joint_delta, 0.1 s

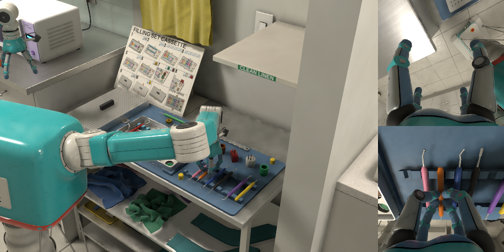R joints 77 115 -85 113 -76 71 -14, 343 -544 791, 0 0 -100, -90 -44 0, 11, tips 0 -12 122, 12 0 123, 0 12 123, -12 0 123. L joints 100 69 -50 106 -65 114 -22, 410 249 1010, 0 0 -100, 0 -100 0, 126, tips 0 73 123, 73 0 123, 0 -73 123, -73 0 123. Torso joints 267. Base. Camera -861 -921 1789, 78 29 -55, 35 -94 0

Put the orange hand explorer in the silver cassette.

R521500532510512547442489t500505497i488500493m500488494r512500493
